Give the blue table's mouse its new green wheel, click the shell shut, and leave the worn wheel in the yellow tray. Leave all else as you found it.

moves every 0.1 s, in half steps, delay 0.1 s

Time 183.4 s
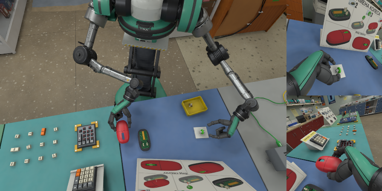C561 R481690310515566426402499480053t515513624i524580625m506581625r490543556l478542551e430663398 L595693308418557509496479598022t515479624i515428626m507456574r490460566l478461560e614667409

hold
hold
L494500500
L488500501
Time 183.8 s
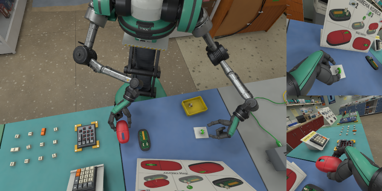C561 R481690310515566426402499480053t515513624i524580625m506581625r490543556l478542551e430663398 L595693308418556508495479598022t515479624i515428626m507456574r490460566l478461560e614667410

L478502501
L470506500
L468516500
L474524499
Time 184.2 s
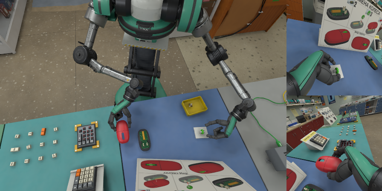C561 R481690310515566426402499480053t515513624i524580625m506581625r490543556l478542551e430663398 L591694308418556508495479598022t515479624i515428626m507456574r490460566l478461560e613669410

L486528501500500502500
L494526500
L498520500
L500512500
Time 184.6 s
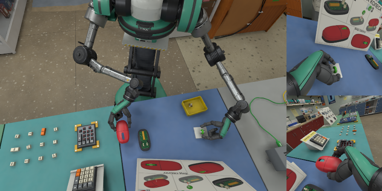C561 R481690310515566426402499480053t515513624i524580625m506581625r490543556l478542551e430663398 L588699308417556508495478598022t515479624i515428626m507456574r490460566l478461560e611671411

hold
hold
Lt500497500i500505499
L500502500500500500500t499492500i500510500
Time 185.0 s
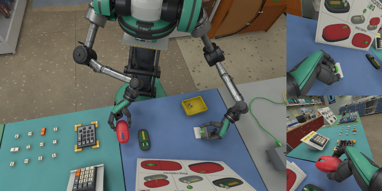C561 R481690310515566426402499480053t515513624i524580625m506581625r490543556l478542551e430663398 L588700308417556508495479598021t515478624i515429626m507456574r490460566l479461560e611671410

Lt500488500i501512500
Lt500498500i500502500
Lt501494499i501505498m500500499r500500499l500499499
Lt501490497i501509496m500500497r500500497l501500497
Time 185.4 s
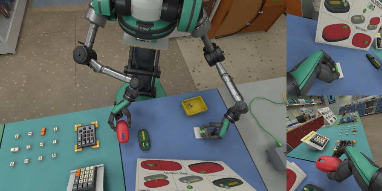C561 R481690310515566426402499480053t515513624i524580625m506581625r490543556l478542551e430663398 L588700308418556508495479598012t515473625i515436626m507456574r490460566l479461559e611671410

L500500500t501489497i501510497l501500497
L500492500t501488497i501510497m500500497r500500497l501500497
Rt501530494 L500480500t500490498i501509498m500500497r500500497l501500497
L500464500t500494499i501505499m500500497
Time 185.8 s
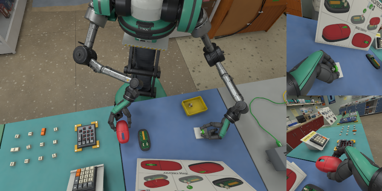C561 R481690310515566426402499480053t515513624i524580625m506581625r490543556l478542551e430663398 L588699308417556508495479598010t515471624i515437625m507456570r490460562l479461556e611671411

L500454500t500496499i501504499m500500497r500500497l500499498
L494454498m500500497r500499498
L484464497
L462480492500498500500r500499500l500499500
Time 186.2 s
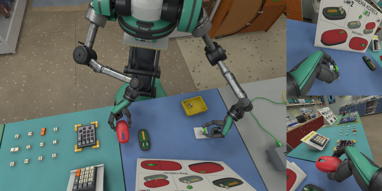C561 R481690310515566426402499480053t515513624i524580625m506581625r490543556l478542551e430663398 L586691307417556508495479598011t515472624i516436625m507456566r490459559l479460554e613669411

L439492487500496500500
L413496481498496500500
L392498476498494500500
L382498475500494500500
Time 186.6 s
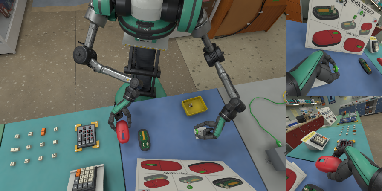C561 R481690310515566426402499480053t515513624i524580625m506581625r490543556l478542551e430663398 L573690304417556506493479598011t515472624i516436625m507456566r490459560l479459554e610671410

L378498475500494500500t501493499i500506499m499500501
L378496473498494500500t501492498m499500500r500499499l500500499
L376496473498492500500t501491498i501508498m500499499r500499498
L376496475500492500500i502510497m500499498l500499498
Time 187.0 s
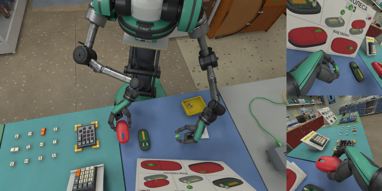C561 R481690310515566426402499480053t515513624i524580625m506581625r490543556l478542551e430663398 L546690298417556502488479597010t515471624i515436625m506456566r490458559l478459553e600675403

L378498475500492500500t501490498i502511497m500499498r499499498
L385504476t501489497m500500498
L395510478498494498500t500494498i500505499r500499498l500500499
L417518483t499505502i499493503m500501511r500502509l501503508
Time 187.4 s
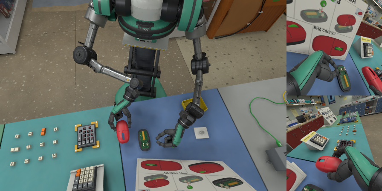C561 R481690310515566426402499480053t515513624i524580625m506581625r490543556l478542551e430663398 L525690294417556499484479597000t516461622i517446623m506455563r490457557l478458551e590677397

L455516490500496500500i499493502m500501511
Lt499507502i499494502
L502500502t500501500i500501500
Lt500494499i500506499m500500499r500500499l500499499
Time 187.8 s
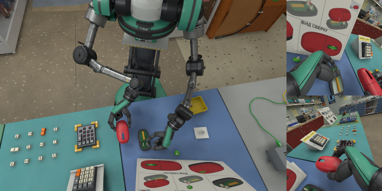C561 R481690310515566426402499480053t515513624i524580625m506581625r490543556l478542551e430663398 L517693292417556497482479596004t515467624i516440625m506456574r490459566l479461559e583678395

Lt500500501i500499500m500500501r500501500l500499500
Lt500497499i500502499m499500500
Rt503530493 Lt500502501i500497501m500500501r500500501l500500501
hold
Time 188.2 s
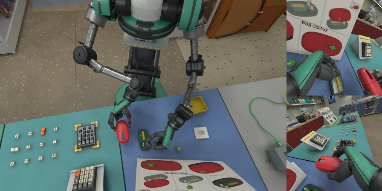C561 R481690310515566426402499480053t515513624i524580625m506581625r490543556l478542551e430663398 L517693292417556497482479596000t515464624i516443624m506456574r490460566l479460559e583678395

hold
hold
hold
hold
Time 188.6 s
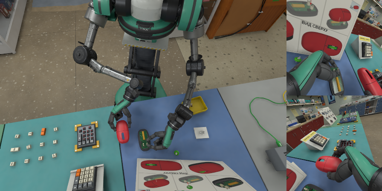C561 R481690310515566426402499480052t516513624i524580625m506581625r490543556l478542551e430663398 L517693292417556497482479596003t515466625i516440625m507456574r490460566l478461560e583678395

hold
hold
hold
hold
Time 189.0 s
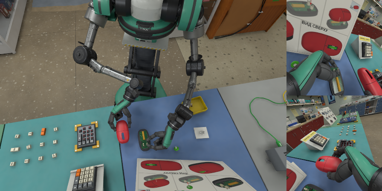C561 R481690310515566426402499480052t516513624i524580625m506581625r490543556l478542551e430663398 L517693292417556497482479596003t515466625i516440626m507456574r490460566l478461560e583678395

hold
hold
hold
hold
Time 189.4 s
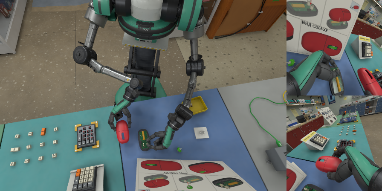C561 R481690310515566426402499480052t516513624i524580625m506581625r490543556l478542551e430663398 L517693292417556497482479596003t515466625i516440625m507456574r490460566l478461560e583678395

hold
hold
hold
hold
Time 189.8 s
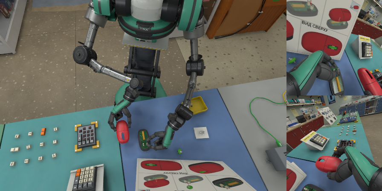C561 R481690310515566426402499480052t516513624i524580625m506581625r490543556l478542551e430663398 L517693292417556497482479596003t515466625i516440626m507456574r490460566l478461560e583678395

hold
Rt501529494
hold
L500494500t500505500i499495500
L500486500t500511500i499490500
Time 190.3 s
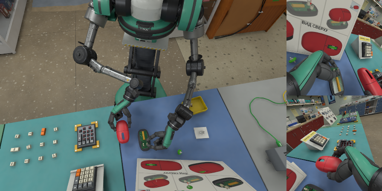C561 R481690310515566426402499480052t515513624i524580625m506581625r490543556l478542551e430663398 L517693292417556497482479596003t515466625i516440626m507456574r490460566l478461560e583678395

L500482500t500512500i499488500
L500484500
L502488500500502498500
L508492498498504496500
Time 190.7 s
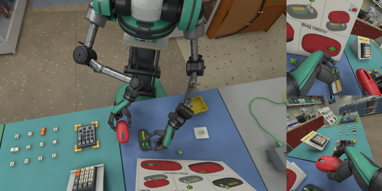C561 R481690310515566426402499480052t515513624i524580625m506581625r490543556l478542551e430663398 L517690292417556497482479596020t515478625i515429626m507456575r490460566l478461560e583678394

L518496495495508490500
L534498490493516480500
L549496483488524471500
L563494478486530461500
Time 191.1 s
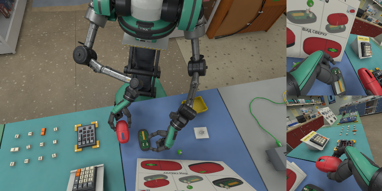C561 R481690310515566426402499480052t515513624i524580625m506581625r490543556l478542551e430663398 L522689290423564501488484598022t515479625i515427626m507456575r490460566l478461560e587674391

L571494478483534455500
L575494478483538453500
L577496478481538453500
L577496476481538453500
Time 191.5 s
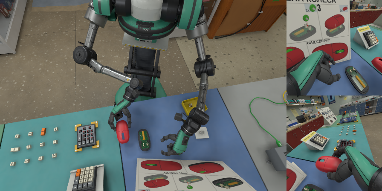C561 R481690310515566426402499480052t515513624i524580625m506581625r490543556l478542551e430663398 L537689286447585508510496599022t515479625i515427626m507456575r490460566l478461560e593665384

L575498478481538453500
L575498478483538453500
L567506482484534457500
L557514485486528463500
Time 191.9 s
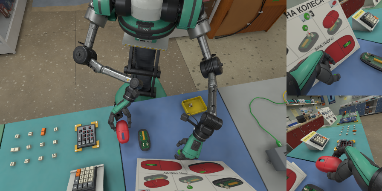C561 R481690310515566426402499480052t515513624i524580625m506581625r490543556l478542551e430663398 L554689281480598507535501594022t515479625i515427626m507456575r490460566l478461560e597657379

L541520490488522473500
L528516492493514482500
L514512497495508490500
hold
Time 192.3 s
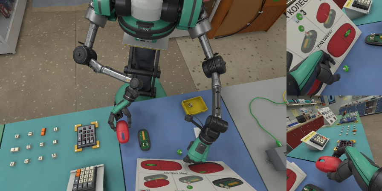C561 R481690310515566426402499480052t515513624i524580625m506581625r490543556l478542551e430663398 L562693279497600501548500588022t515479625i515427626m507456575r490460566l478461560e597656379

L500502500500500498500
hold
hold
L496498504
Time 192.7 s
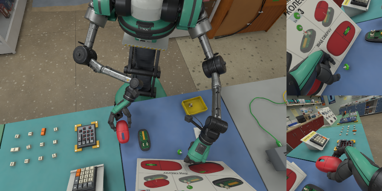C561 R481690310515566426402499480052t515513624i524580625m506581625r490543556l478542551e430663398 L562694279499600501548500588022t515479625i515427626m507456575r490460566l478461560e597656379

L490498507
L483500511500498500500
L475502513500496500500
L473508516500494500500
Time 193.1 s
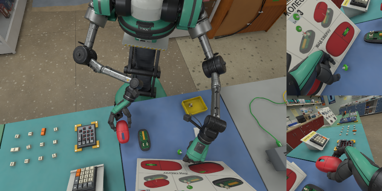C561 R481690310515566426402499480052t515513624i524580625m506581625r490543556l478542551e430663398 L560694280499600501548500588022t515479625i515427626m507456575r490460566l478461560e597657380

L473514516
L481524511
L488528507500498500500
L496528504
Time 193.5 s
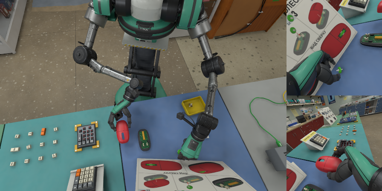C561 R481690310515566426402499480052t515513624i524580625m506581625r490543556l478542551e430663398 L555697283499600501545500589022t515479625i515427626m507456575r490460566l478461560e597659381

L498526502
L500518500
L500510500
hold
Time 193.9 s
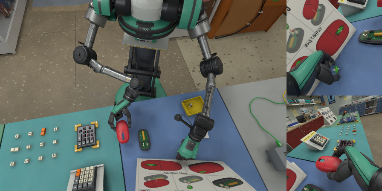C561 R481690310515566426402499480052t515513624i524580625m506581625r490543556l478542551e430663398 L555702283499600501545500589022t515479625i515427626m507456575r490460566l478461560e596660382

hold
hold
Lt500492500i500506500
Lt500487500i500512500
Lt500496500i500508500
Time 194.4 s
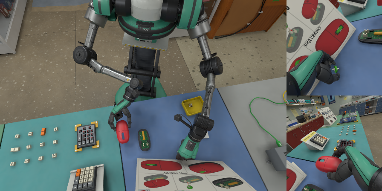C561 R481690310515566426402499480052t515513624i524580625m506581625r490543556l478542551e430663398 L555702283499600501545500589013t515472625i515433626m507456574r490460566l478461560e596661382

Lt501493498i501506498m500500499r500500499l501500499
Lt501490497i502509497m500500497r500500497l501500497
Lt501486496i501510497
L500496500t501488497i501510497m500500497r500500497l501500497
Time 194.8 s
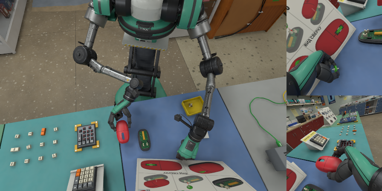C561 R481690310515566426402499480052t515513624i524580625m506581625r490543556l478542551e430663398 L555702283499600501545500589009t515470624i515435625m507456572r490460564l479460557e596661382

L500488500m500500497r500500497
L500474500m500500497l500500498
L500456500m500500497r500500497l500500498
L498448500500500502500
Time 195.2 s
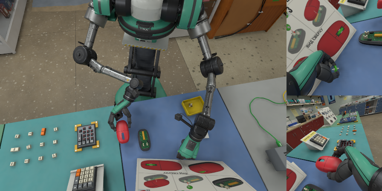C561 R481690310515566426402499480052t515513624i524580625m506581625r490543556l478542551e430663398 L555698283499600501545500589009t515470624i515435625m507456568r490460561l479460555e597659381

L494448502500498504500m500500497r500499497l500499498
L486462503502492508500
L472476506507484516500m500500497r500499498l500499498
L456490508511478525500
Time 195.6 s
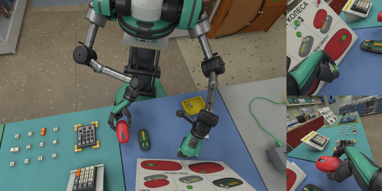C561 R481690310515566426402499480052t515513624i524580625m506581625r490543556l478542551e430663398 L552689284492600502540501592009t515470624i515435625m507456565r490459558l478459552e597658380

L441498511514470533500m500499498r500499498
L429500512516464539500
L425502514516460541500
L425500516516460543500m500500499r500498499l500499499
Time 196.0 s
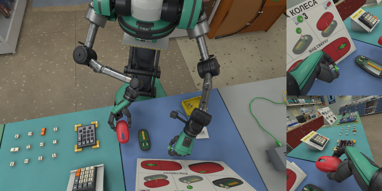C561 R481690310515566426402499480052t515513624i524580625m506581625r490543556l478542551e430663398 L540689286470595508521498598010t515470624i515435625m507455563r490458556l478459552e593662381

L423502518516460543500e471532518
L425506516516462541500e469532520
L429512516516464539500
L439518513514468535500
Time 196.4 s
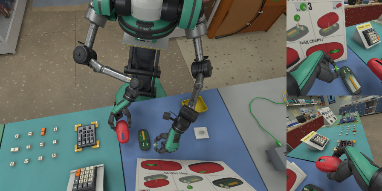C561 R481690310515566426402499480052t515513624i524580625m506581625r490543556l478542551e430662398 L521690289439579505492488599010t515470624i515435625m507455563r490457555l478458551e585670386

L451526511512474527500
L468526508507484518500
L484520505502492508500
L494510502500496504500
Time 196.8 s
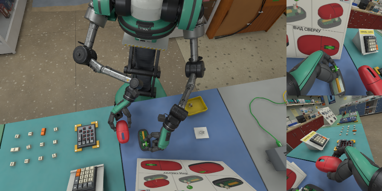C561 R481690310515566426402499480052t515513624i524580625m506581625r490543556l478542551e430662398 L514694291428569501482480596010t515470624i515435625m507455563r490457555l478458551e580675389

hold
hold
hold
L500500500502502498500
L500504502
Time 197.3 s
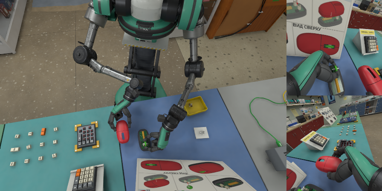C561 R481690310515566426402499480052t515513624i524580625m506581625r490543556l478542551e430662398 L513695291427569500481480596010t515470624i515435625m507455563r490457555l478458551e580675390

L500506502
L500508502
L500508500
L500510500
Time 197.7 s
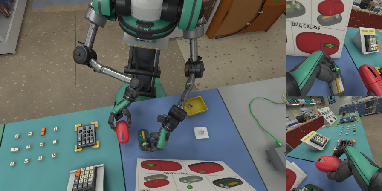C561 R481690310515566426402499480052t515513624i524580625m506581625r490543556l478542551e430662398 L513696291428569501482479596010t515470624i515435625m507455563r490457555l478458551e580675390

L500510500
L500508500
L500506500
hold
